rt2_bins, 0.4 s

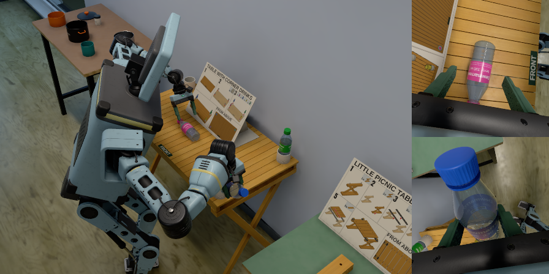R 444 -318 1002, 22 -3 -98, -88 -44 -18, 56. L 317 384 849, 21 -45 -87, -90 -43 1, 83. Base. Camera 211 -1506 2251, 8 77 -63, 99 -11 -1

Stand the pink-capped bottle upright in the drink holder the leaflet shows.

0 128 128 128 128 128 128 148 115 142 124 128 128 128 62 128 128 128
